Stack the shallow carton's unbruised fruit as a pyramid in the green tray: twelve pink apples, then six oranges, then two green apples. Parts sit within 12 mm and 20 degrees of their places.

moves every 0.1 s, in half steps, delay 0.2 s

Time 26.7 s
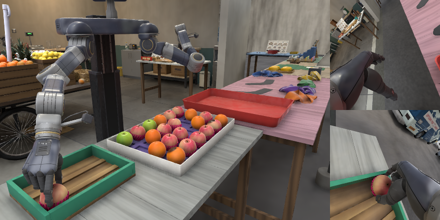C518 R427599379500600498513498401041t515508624i515583625m506545563r490543556l478542550e391541477 L538548685500600500468500405096t515512623i521394624m504394625r487393622l472396602e544543605

Rt500498500i500502500
R501492504t500497500i500504500
R501480504i500503500
R502460514500498500500t500494500i500510500m500499504r500499502l500499501
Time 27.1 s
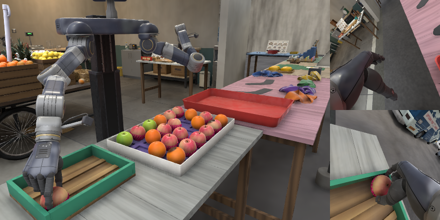C518 R427600378500600498513498401044t514506624i515585625m506545563r490543556l478542550e391542477 L538548685500600499468499405096t515512623i521394624m504394625r487393622l472396602e544543605

R507436529500492500500t501496500m500499506r500498506l501498505
R516436556500482500500i501505500m500500507r500499505l501498504
R528458587500470500500m500500506r500499503l501499506e432520522
R537482608502462499500i500499500m500500505r500500502e434530530
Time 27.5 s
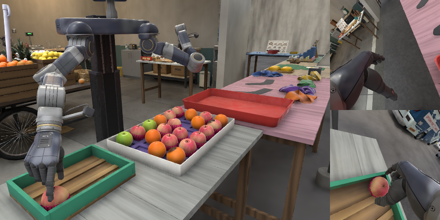C518 R428592381500600498515498401053t514500625i514594626m506544566r490542558l478541552e385541478 L538548684500600500468500405096t515512623i521394624m504394625r487393622l472396602e544543605

R543494619502454499500m500500504r500500502l500499504e446536534
R546502622503448501500r500500502l500500502e457536535
R547506626503444501500r500500502e465532535
R547506626503442501500r500500502l501500501e472528530
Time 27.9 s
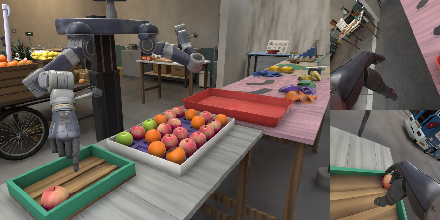C518 R434586399500600497537497407054t515500625i515594626m506544573r490541562l478540558e371548484 L538548685500600499468500405096t515512623i521394624m504394625r487393622l472396602e544543605

R547506624503442501500r500500502e479524526
R547506624504440501500e486522521
R547506624504440501500r500499501e493518517
R547506624502442499500e498514513
